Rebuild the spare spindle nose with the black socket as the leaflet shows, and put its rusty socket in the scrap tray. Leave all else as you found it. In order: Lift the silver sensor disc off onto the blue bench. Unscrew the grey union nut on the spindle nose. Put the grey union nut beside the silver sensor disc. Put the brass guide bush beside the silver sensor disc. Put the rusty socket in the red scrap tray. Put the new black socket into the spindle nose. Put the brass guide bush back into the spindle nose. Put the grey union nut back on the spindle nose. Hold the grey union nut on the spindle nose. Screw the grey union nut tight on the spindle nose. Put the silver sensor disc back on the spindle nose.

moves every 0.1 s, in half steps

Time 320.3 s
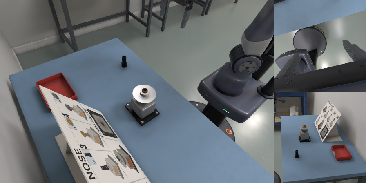C550 R539586419501600500438501578110e621524401

R500500500500500500485
R499500493500506500500
R494502484500514500473
R485504465500518500500
R476506441500520500476
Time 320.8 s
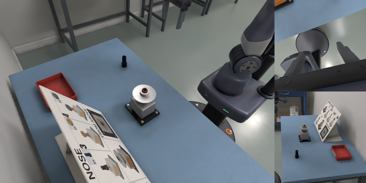C550 R536587413501600500446500584077e620524401

R468508420500522500500
R464510409499520502484
R462510404497520501500
R460510399497520501500
R460512399500520500500
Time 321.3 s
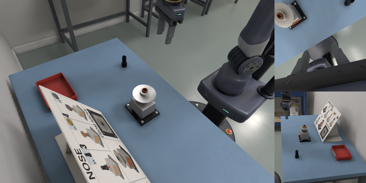C550 R527589388501600500464500593057e612525399

R461514401499520502500
R461520401497522501500
R462524404497522501500
R462532408497520501500
R465540412499520502500
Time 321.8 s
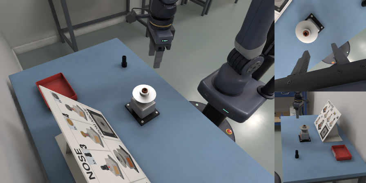C550 R516596362500600500483500599057e598529391

R471550428500520500500
R481554450498520499500
R489548471497520501500
R494534489499520502500
R498520499499516502500
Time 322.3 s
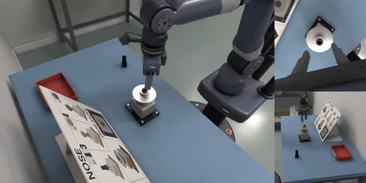C550 R512608352500600501502499600057e589533384

hold
R502500501
R502500501
hold
R499504502500504500500
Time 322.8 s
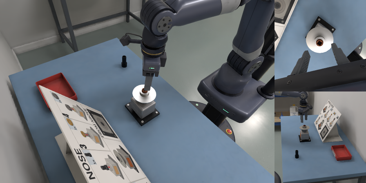C550 R512609352500600500504500600057e589533384

R496510500500512500497
R496524500501516498500
R498540499501516498497
R500548500500516500500
R500546500498518499500
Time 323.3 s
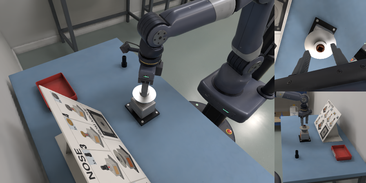C550 R512618351501600500518499598053e587535383

R502536501498518499500
R501526503500516500500
R501514503500512500500
R500504500
hold
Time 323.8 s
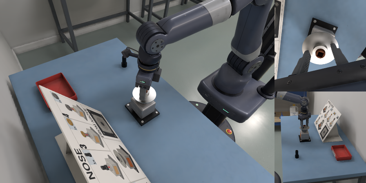C550 R512624351501600500529500596053e585536383

R502498501500500500471
hold
hold
hold
hold
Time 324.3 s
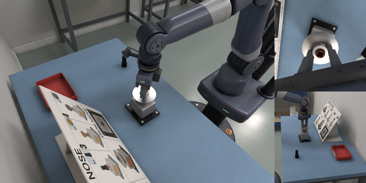C550 R512623352501600500529499596036e585536383

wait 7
R501486503
R501474503
R502460501
R506456501
R517462497500504500500
